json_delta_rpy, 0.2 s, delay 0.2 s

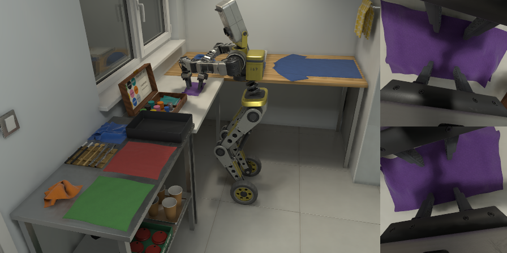R 359 -147 20, 22 0 -98, 0 -100 0, 49. L 443 -146 20, -14 0 -99, 0 100 0, 49. Base. Camera -233 2149 959, 25 -84 -48, -96 -26 -5

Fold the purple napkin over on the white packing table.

{"right": {"position": {"x": 0.4, "y": 0.1, "z": -1.2}}, "left": {"position": {"x": 0.0, "y": 0.0, "z": -3.3}}}
